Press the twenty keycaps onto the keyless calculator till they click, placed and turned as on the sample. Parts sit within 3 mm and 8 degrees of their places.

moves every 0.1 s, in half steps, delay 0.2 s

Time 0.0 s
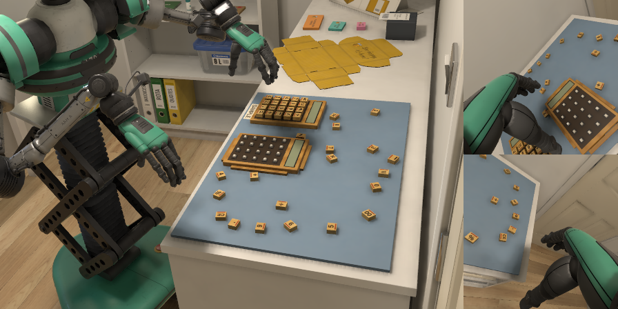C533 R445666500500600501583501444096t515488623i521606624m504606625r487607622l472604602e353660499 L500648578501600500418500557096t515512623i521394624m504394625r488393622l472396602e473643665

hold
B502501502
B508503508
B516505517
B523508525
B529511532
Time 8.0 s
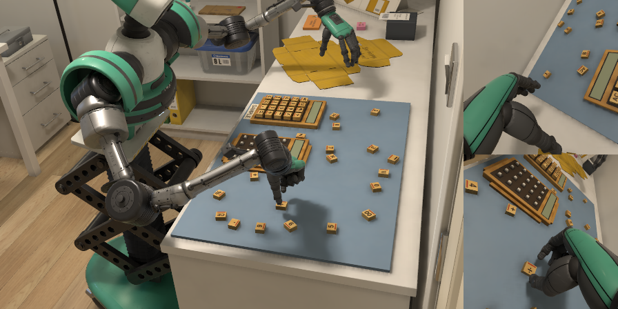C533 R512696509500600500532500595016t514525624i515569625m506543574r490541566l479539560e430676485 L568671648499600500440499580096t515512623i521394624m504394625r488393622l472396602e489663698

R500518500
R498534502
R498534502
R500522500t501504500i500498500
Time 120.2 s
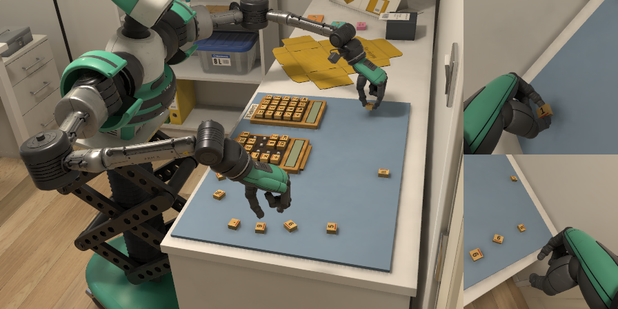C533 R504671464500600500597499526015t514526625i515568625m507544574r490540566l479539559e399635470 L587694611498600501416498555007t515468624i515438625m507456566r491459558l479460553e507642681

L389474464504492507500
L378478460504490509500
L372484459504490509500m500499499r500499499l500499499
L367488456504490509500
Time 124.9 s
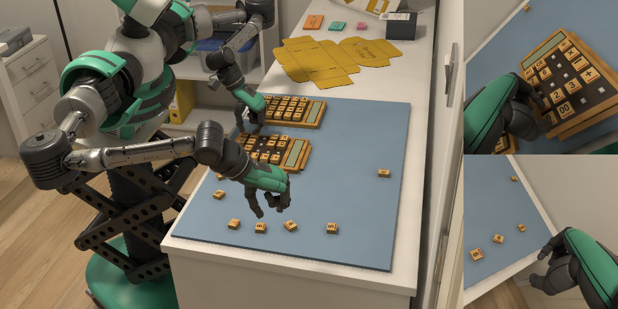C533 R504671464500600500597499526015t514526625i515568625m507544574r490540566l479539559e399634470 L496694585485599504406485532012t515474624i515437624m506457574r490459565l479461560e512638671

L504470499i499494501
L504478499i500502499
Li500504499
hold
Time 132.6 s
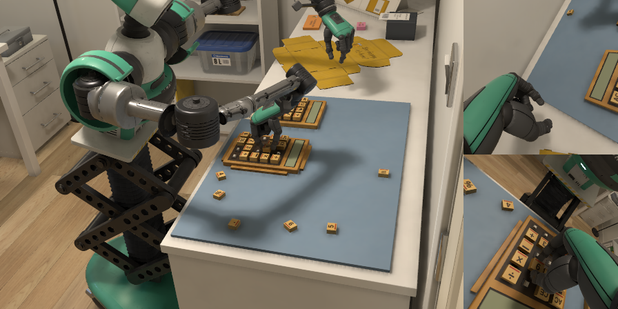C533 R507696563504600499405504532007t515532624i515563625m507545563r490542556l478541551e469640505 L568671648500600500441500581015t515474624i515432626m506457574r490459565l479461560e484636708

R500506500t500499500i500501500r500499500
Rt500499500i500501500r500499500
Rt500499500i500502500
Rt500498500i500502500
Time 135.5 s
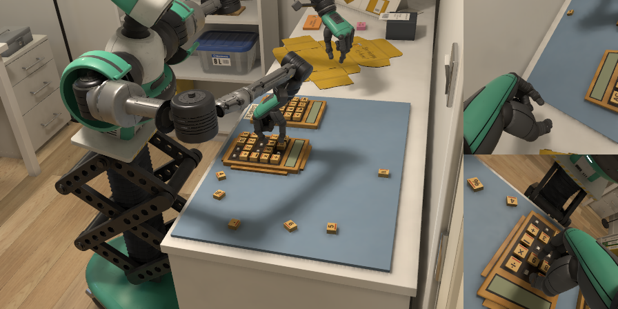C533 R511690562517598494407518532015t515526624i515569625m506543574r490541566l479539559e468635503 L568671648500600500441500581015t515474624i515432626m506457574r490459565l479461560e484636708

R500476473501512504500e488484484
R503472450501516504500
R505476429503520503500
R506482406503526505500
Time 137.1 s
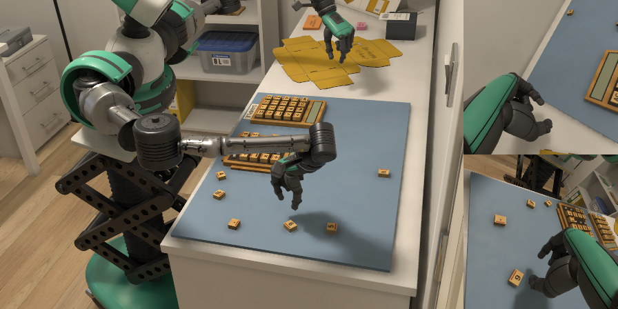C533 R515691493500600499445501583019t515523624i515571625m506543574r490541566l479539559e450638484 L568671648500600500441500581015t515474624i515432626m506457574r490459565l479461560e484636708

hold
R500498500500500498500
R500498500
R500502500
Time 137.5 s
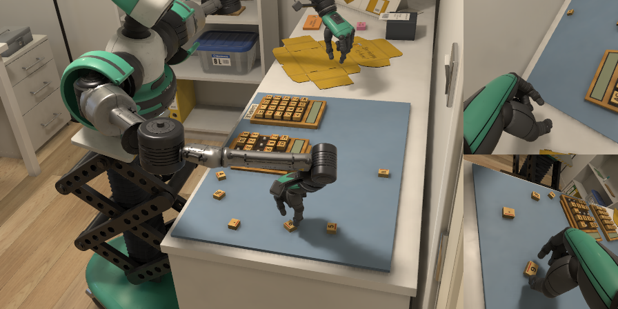C533 R515698489499600500449500586019t515523624i515571625m506543574r490541566l479539559e451641485 L568671648499600500441500581015t515474624i515432626m506457574r490459565l479461560e484636708

R502512500
R502520500
R502524500
R500520500t500502500i500497500
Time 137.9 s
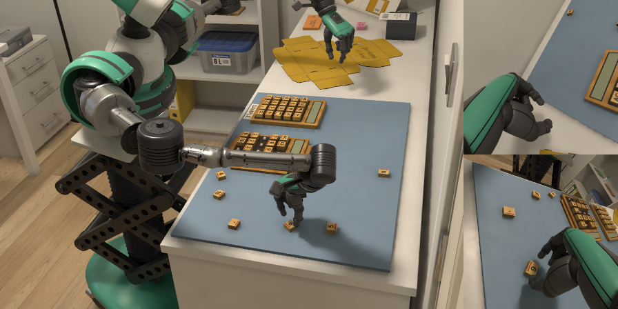C533 R515698489500600500449500586019t515523624i515571625m506543574r490541566l479539559e451641485 L568671648500600500441500581015t515474624i515432626m506457574r490459565l479461560e484636708

R500512500t500505500i500495500
R500504500502500498500i500495500
Ri500495500
Rt500503500i500495500
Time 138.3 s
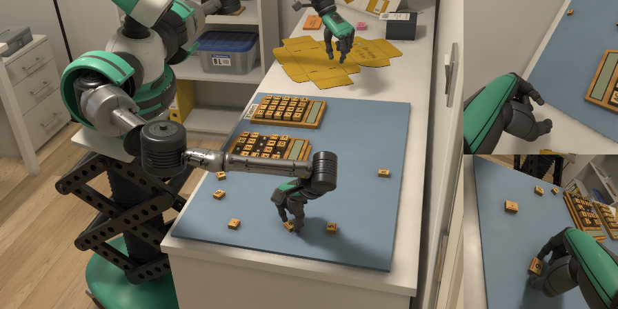C533 R516702489500600500449500586016t515525624i515569625m506543574r490541566l479539559e452643485 L568671648500600500441500581015t515474624i515432626m506457574r490459565l479461560e484636708

Rt500501500i500497500
Rt501504499i501495498m500500499
Rt501510498i501490497m500500497r500500497l500500498
Rt501514496i502487495
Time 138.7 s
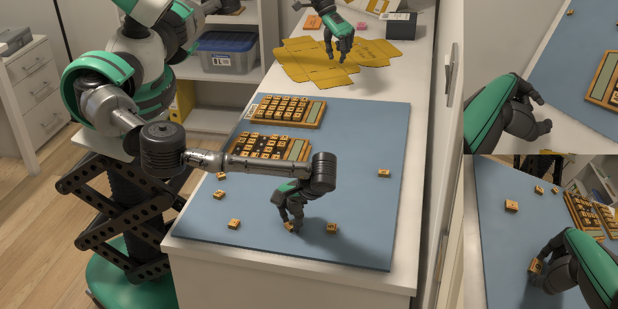C533 R516703489501600500449500586012t515527624i515565626m506543574r490541566l479539559e452643485 L568671648500600500441500581015t515474624i515432626m506457574r490459565l479461560e484636708

Ri502488496m500500497r500500497l501500497
R498496502498502500500t501514496i502487496m500500497r500500497
R495480513498508500500m500500497l501501498
R492460528496514499500m500500497r500500497l500500498
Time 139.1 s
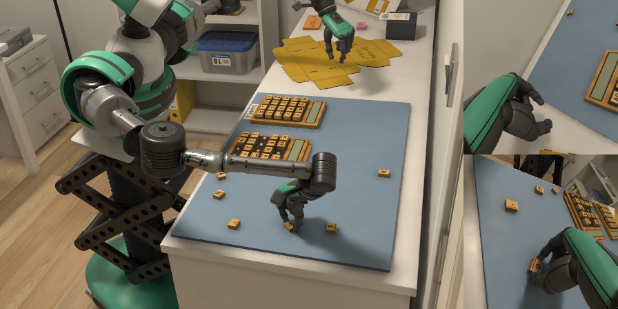C533 R516703489501600500449500586010t515529624i516564625m506544571r490541563l479540557e452643485 L568671648500600500441500581015t515474624i515432626m506457574r490459565l479461560e484636708

R490454554493520495500m500500497l500500498
R485458579493526495500m500500497r500501497l500500498e452476470
R480466601491530496500e455476473
R477472618489534496500m500500497r500501497l500501498e463480480
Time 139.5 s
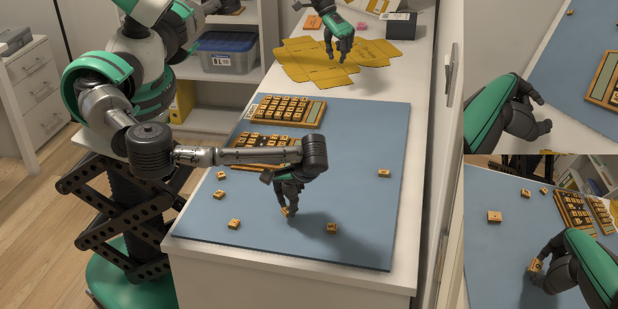C533 R514695497502600496460505591010t515529624i515564625m506544567r490540560l479540554e446640481 L568671648499600500441500581015t515474624i515432626m506457574r490459565l479461560e484636708

R475480633489538496500e472486486
R475484643489542496500e491484496
R473492645489542498500m500501499r500501499l500501499e510482506
R473498645488540501500e528482514
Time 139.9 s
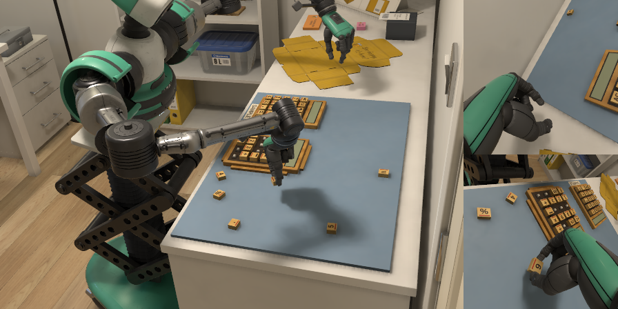C533 R509690522503599486484514598010t515529624i515564625m507544564r490541557l478541552e438636477 L568671648499600500441500581015t515474624i515432626m506457574r490459565l479461560e484636708

R475504635488538501500e545478527
R479512624490536500500e550478532
R484514602492532500500e552478538
R486520583492528502500
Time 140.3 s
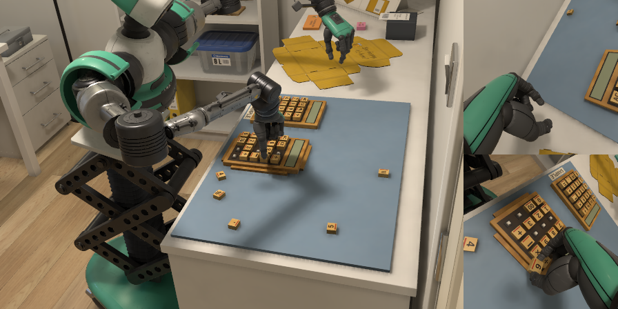C533 R504690550497597476512524596010t515529624i515564625m507545563r490542556l478542551e444632480 L568671648499600500441500581015t515474624i515432626m506457574r490459565l479461560e484636708

R490520556494522501500
R493522534496516501500
R497514515
hold
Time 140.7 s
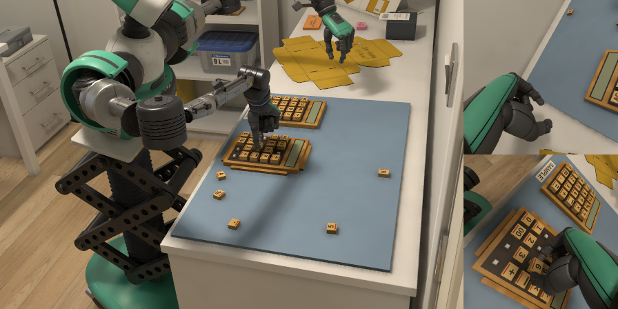C533 R501694565492596472529530591010t515529624i515564625m507545563r490542556l478542551e453628487 L568671648499600500441500581015t515474624i515432626m506457574r490459565l479461560e484636708

hold
R502504500500500500500
R502510500498500500500t501510497i502490497
R500510500t500503499i500497499
R500504500t500499500i500501500
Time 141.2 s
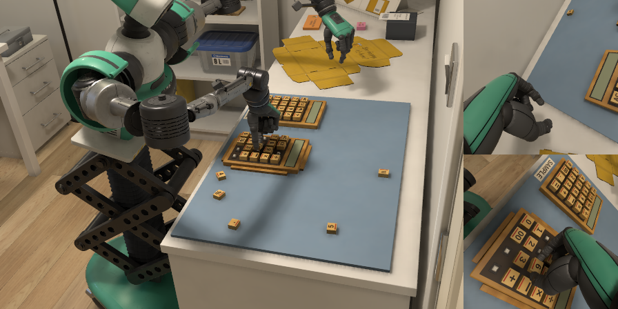C533 R501696566491595471531530590010t515529624i515564625m507545563r490542556l478542551e455629488 L568671648500600500441500581015t515474624i515432626m506457574r490459565l479461560e484636708

Rt500499500i500501500
R500500500t500498500i500502500
Rt500498500i500502500
Rt500498500i500502500
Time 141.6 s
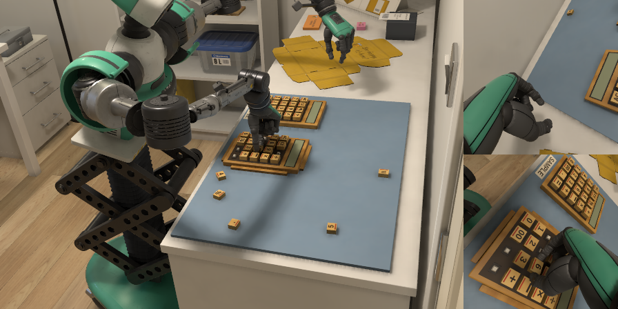C533 R501697566491595471531531590013t515527624i515566625m507545563r490542556l478542551e455629489 L568671648500600500441500581015t515474624i515432626m506457574r490459565l479461560e484636708

R500492498i500502500m500499503r500499502l500499501
R497486497504500499500i500502500m500500506r500499504l500500503
R497480495508500498500t500499500m500498507l500499504
R496482491510500498500m500500506r500499507
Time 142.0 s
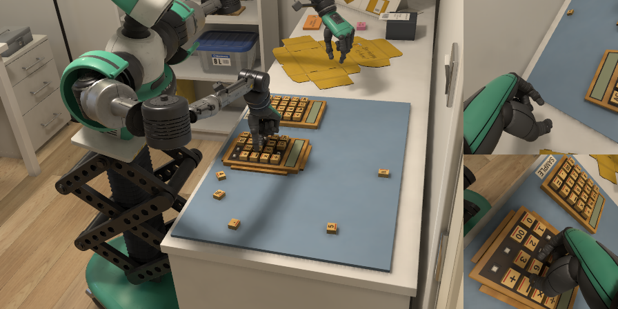C533 R501697566491595471531531590016t515525624i515568625m507544564r490542557l478542552e455629489 L568671648500600500441500581015t515474624i515432626m506457574r490459565l479461560e484636708

R491484479511500495500m500500502r500499505l501497504
R489490472513500495500m500500502r500499505l501498503
R490496474514500497500m500500502l501499503
R491500479510500498500
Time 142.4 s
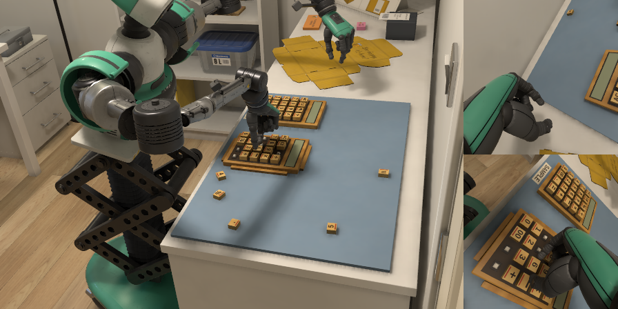C533 R500693564493597477531524592017t515525624i515569625m507543571r490540564l478540556e450630484 L568671648499600500441500581015t515474624i515432626m506457574r490459565l479461560e484636708

R495506489m500500502
R500510498l500500501e498498498
R500516500
R500518500
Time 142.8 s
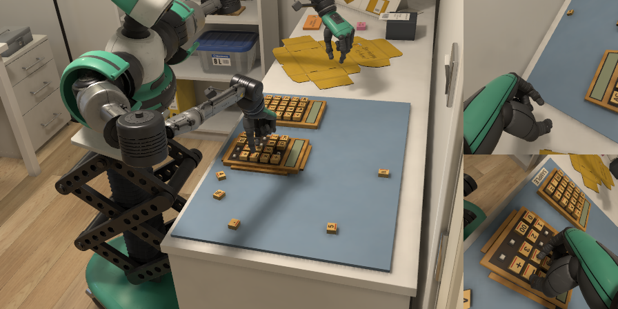C533 R499693560495599484532517593017t515525624i515569625m507543573r490540566l479539559e444632480 L568671648500600500441500581015t515474624i515432626m506457574r490459565l479461560e484636708

R500522498
R499526496i499503501
R499526494498500502500
R496522493i499506502
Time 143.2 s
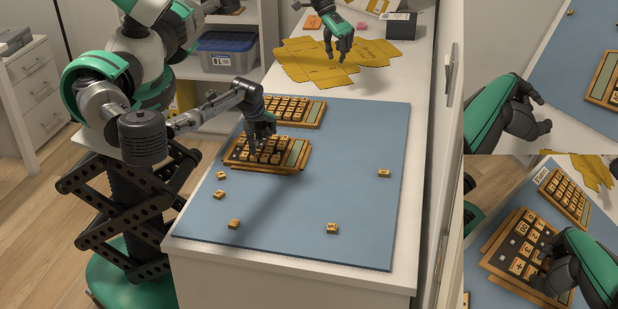C533 R499695561496599485532516593015t515525624i516567624m507543574r490540566l479539559e444633480 L568671648500600500441500580015t515474624i515432626m506457574r490459565l479461560e484636708

R496508493i499508503
R496492493i499509503
R499480496i499508502
R501472504i499506501
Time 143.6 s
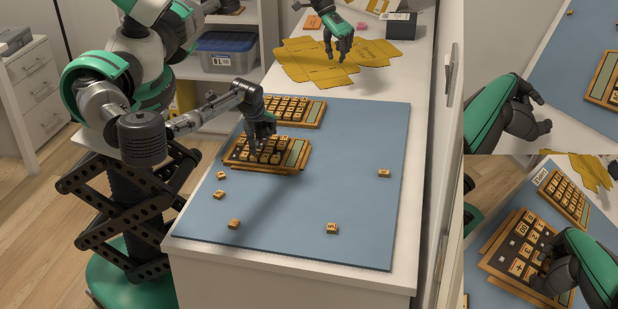C533 R499695561495599485532515594015t515525624i515566624m507543574r490540566l479539560e444633480 L568671648500600500441500581015t515474624i515432626m506457574r490459565l479461560e484636708

R501478506i500499500
R500490502i500496499
hold
hold
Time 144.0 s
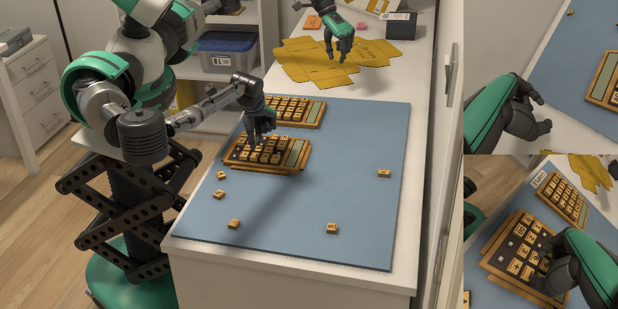C533 R499691561495599484532517593019t515524624i514574626m507543574r490540566l479539560e444631480 L568671648500600500441500581015t515474624i515432626m506457574r490459565l479461560e484636708

R509488496502510500500t500498501i501500500
R523476491502522500500i500501500e496484499
R545472484504532499500e498480500
R565478477504540499500
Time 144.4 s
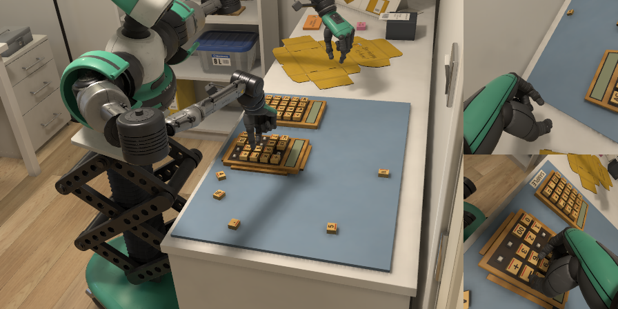C533 R500690561494599485534516593018t515524624i515570625m507543574r490540566l479539560e444631480 L568671648500600500441500581015t515474624i515432626m506457574r490459565l479461560e484636708

R586482470503548497500
R601486465505554495500
R614490460505560495500e530490522
R621494456505564495500e537490529
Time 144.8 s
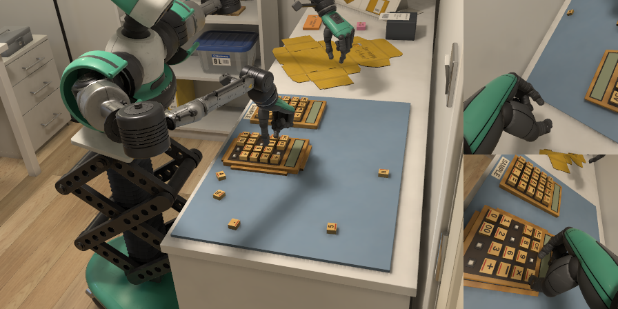C533 R512685556491599489559514580020t514522625i515571625m507543574r490540566l479539560e445628481 L568671648500600500441500581015t515474624i515432626m506457574r490459565l479461560e484636708

R629498454503566493500e545492537
R631506454502566491500e551494546
R629510454502566491500e557500555
R623516456500564492500e557502563
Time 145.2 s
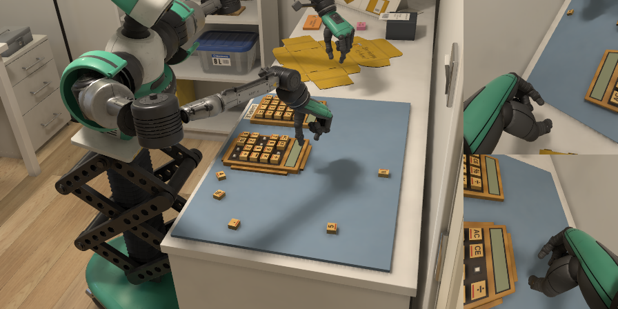C533 R537684548491600496588510547020t514522625i515571625m507543574r490540566l479539560e453627487 L568671648500600500441500581015t515474624i515432626m506457574r490459565l479461560e484636708

R612524460500560492500
R603526464498556490500
R584532471498548492500
R565536479497542495500
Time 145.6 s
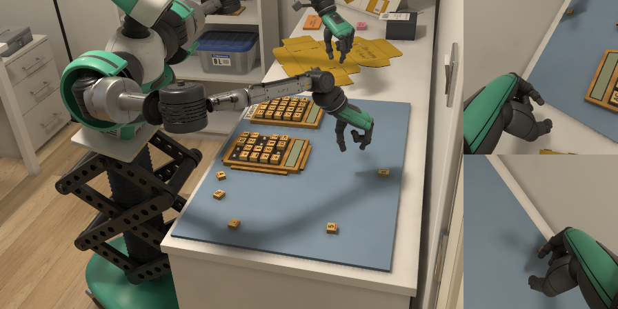C533 R563687539495600501600505503020t514522625i515571625m507543574r490540566l479539560e465627500 L568671648500600500441500581015t515474624i515432626m506457574r490459565l479461560e484636708

R544540486497532495500
R527538492497524497500
R511524495
R502510500500504498500
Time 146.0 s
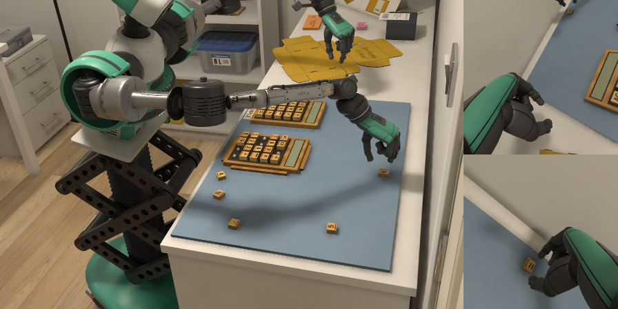C533 R578694534499600501596501473020t514522625i515571625m507543574r490540566l479539560e474634514 L568671648500600500441500581015t515474624i515432626m506457574r490459565l479461560e484636708

hold
hold
R500512500
R500524502498500500500
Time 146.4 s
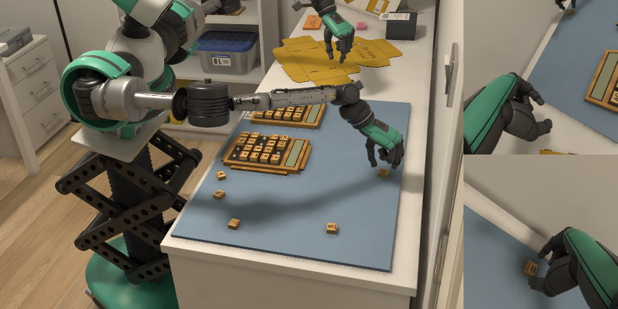C533 R579697533500600501595500467020t514522625i515571625m507543574r490540566l479539560e475636516 L568671648500600500441500581015t515474624i515432626m506457574r490459565l479461560e484636708

R498528502
R500520502t500505500i500497500
R500512500t500507500i500494500
hold
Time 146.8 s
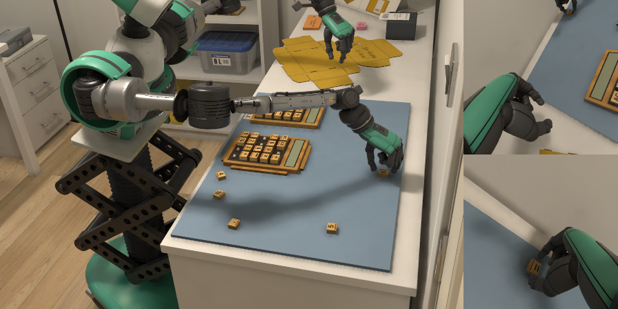C533 R579701534500600500595500467020t514522625i515571625m507543574r490540566l479539560e475637517 L568671648499600500441500581015t515474624i515432626m506457574r490459565l479461560e484636708

Rt500506500i500494500
Rt500506500i500494500
Rt501505498i501494498
Rt501510497i502489497m500500498r500500497l500501498
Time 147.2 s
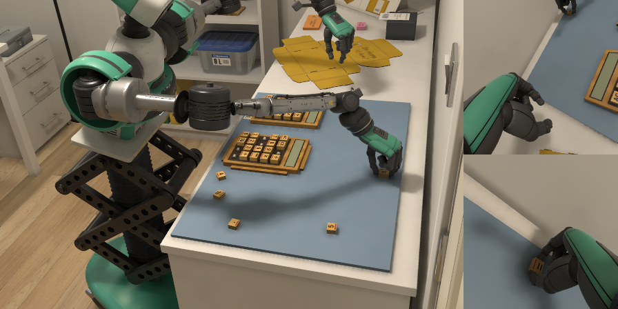C533 R580703534500600500595500467011t515528625i515566626m507543574r490540566l479539560e475638518 L568671648500600500441500581015t515474624i515432626m506457574r490459565l479461560e484636708

Rt502515495i503485495m500500497l501500497
Ri502487496m500500497r500500497
Rt502516495i502486495m500500497r500500497l501501497
R496496501500498500500m500500497r500500497l501500498
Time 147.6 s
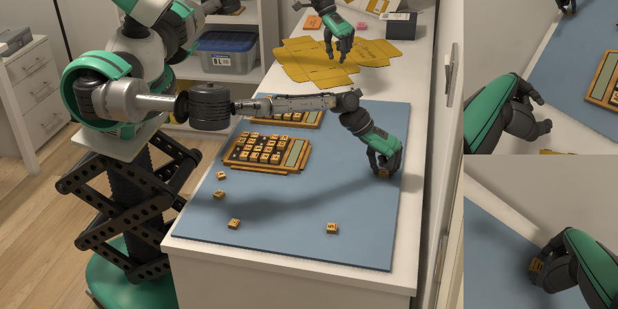C533 R580703534500600500595500467009t515529625i516565625m507543572r490540564l479539558e475638518 L568671648500600500441500581015t515474624i515432626m506457574r490459565l479461560e484636708

R488482503500490500500t501515496i502485496m500500497r500500497l500500498e491480479
R477466507500482500500m500500497r500500497l500500498
R458460512500474500500
R437464518500466500500m500500497r500501497l500501498
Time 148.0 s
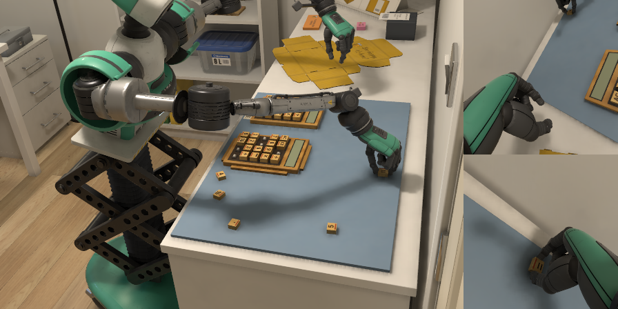C533 R579702534500600500595500470009t515530624i515565625m507543568r491540561l479539555e475637516 L568671648499600500441500581015t515474624i515432626m506457574r490459565l479461560e484636708

R415470525500458502500e447468418
R400474531500454502500e441470421
R385478534500448502500m500501498r499501499l500501499e433476423
R373480537501444504500e426482427
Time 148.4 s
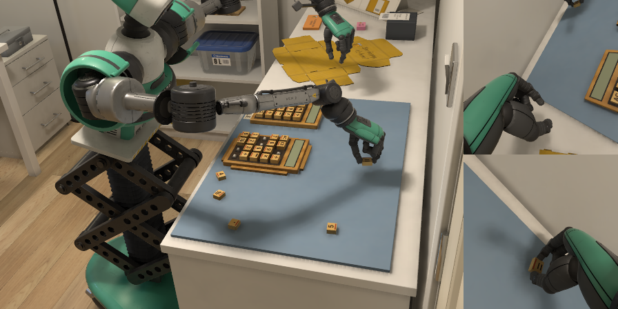C533 R566694537500600499600500493009t515530624i515565626m507543565r491540558l479540553e467630502 L568671648499600500441500581015t515474624i515432626m506457574r490459565l479461560e484636708

R363486539501440504500e425496433
R360490542499440504500m500501499r500502499l500501499e425500441
R358496542499438504500e429504450
R358498544499438504500e433508458
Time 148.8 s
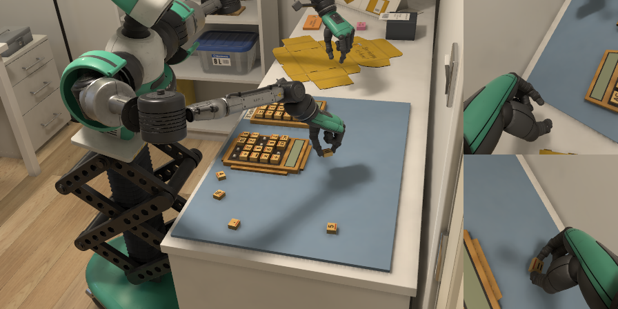C533 R541691545499600499595501531009t515530624i515565626m507544563r490541557l478541552e452626486 L568671648499600500441500581015t515474624i515432626m506457574r490459565l479461560e484636708

R364504541499440504500e441512466
R373504539498444502500e449508475
R385512534498448502500e459512481
R398514531501452504500e468514485
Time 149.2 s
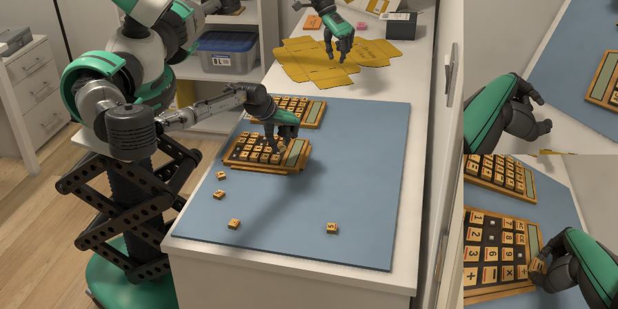C533 R512690554499600497573503568010t515530624i515565626m507545563r490543556l478542551e438627477 L568671648499600500441500581015t515474624i515432626m506457574r490459565l479461560e484636708

R417516525501458504500
R435518521498466502500
R456520514498474502500
R473518508500480502500
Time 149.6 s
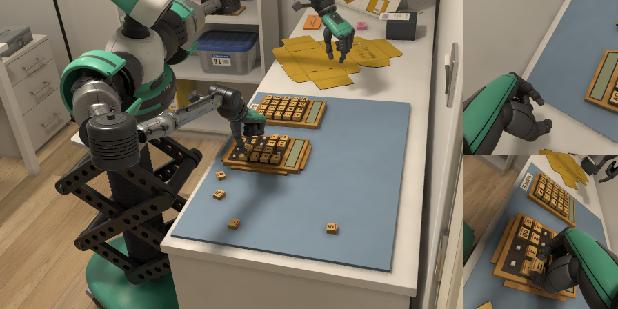C533 R490693560499600496546504589010t515530624i515565626m507545563r490543556l478542551e431630474 L568671648499600500441500581015t515474624i515432626m506457574r490459565l479461560e484636708

R488512503500488502500
R496504501
hold
hold
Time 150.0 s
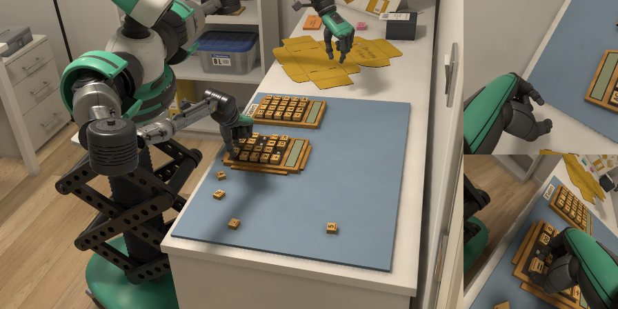C533 R484696562499600496532504595010t515530624i515565626m507545563r490543556l478542551e430632473 L568671648500600500441500581015t515474624i515432626m506457574r490459565l479461560e484636708

R500504502502504500500
R500508502502506500500t502511497i501489497
R500508500502504500500t501504499i501496499
R500506500t500499500i500501500
Ri500501500
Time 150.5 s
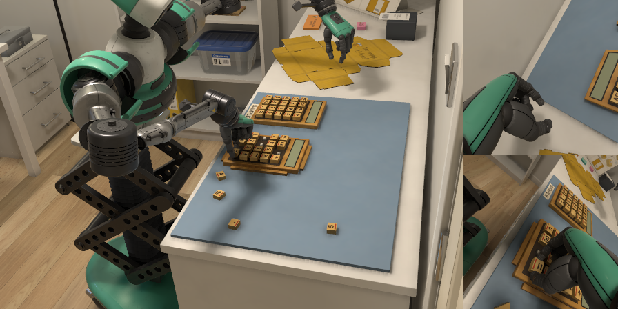C533 R484697562499600497534504594010t515530624i515565626m507545563r490543556l478542551e430632473 L568671648500600500441500581015t515474624i515432626m506457574r490459565l479461560e484636708

Rt500498500i500502500
Rt500498500i500502500
R500496500t500495500i500504500m500499502r500499501l500499501
R500488502496500501500i500503500m500499505r500499502l500500503
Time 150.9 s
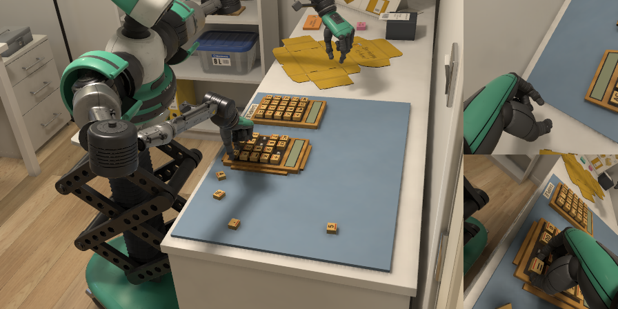C533 R484698562499600497534503594013t515528625i515567626m507545563r490543556l478542551e430633473 L568671648500600500441500581015t515474624i515432626m506457574r490459565l479461560e484636708

R498478500492498502500t500497500m500498507r500498506l500499504
R496476491489498505500m499499507r500499504l501498506
R494482481485498505500m499500506r500497504
R493492477485498505500r500498503l500499502
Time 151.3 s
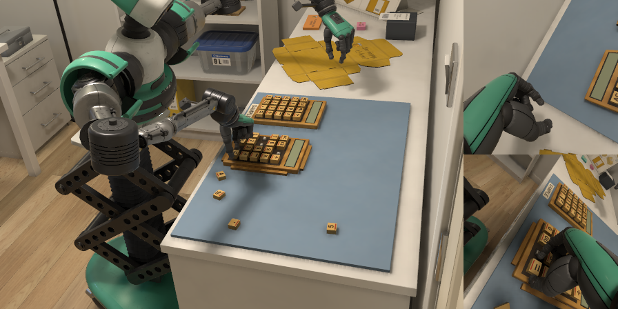C533 R484696562498600494534506594018t515523625i515570626m507544567r490542558l478542553e431632474 L568671648500600500441500581015t515474624i515432626m506457574r490459565l479461560e484636708

R491498479489498505500r500499503l500500502e501488504
R495504487m500500502e498488502
R499506496498500500500e500496500
R500512500498500500500r500501501
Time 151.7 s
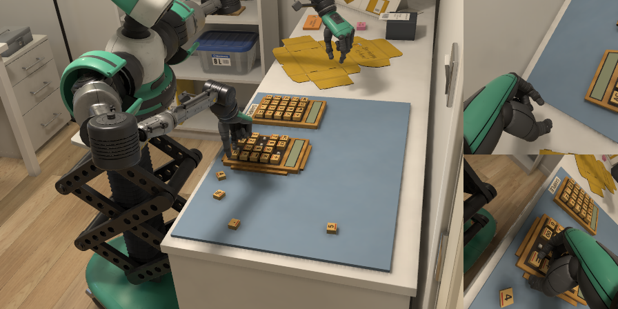C533 R482693558495599485532516593019t515523625i515571626m506543573r490539563l478540558e431629474 L568671648500600500441500581015t515474624i515432626m506457574r490459565l479461560e484636708

R500518500t500501500r500501501l501499501
R500524498i499500500r500501501
R499526496r500500501
R497526495i499503501
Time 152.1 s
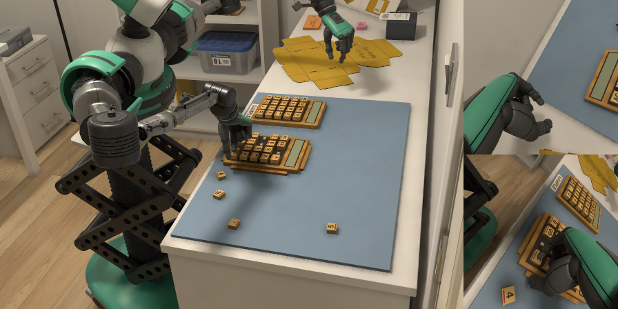C533 R482695558495599484532517593017t515523625i516568625m506543574r490540565l479540559e432629474 L568671648500600500441500581015t515474624i515432626m506457574r490459565l479461560e484636708

R498524492i499505502
R498508490i499507502
R496492491i499508502
R499480496i499507502
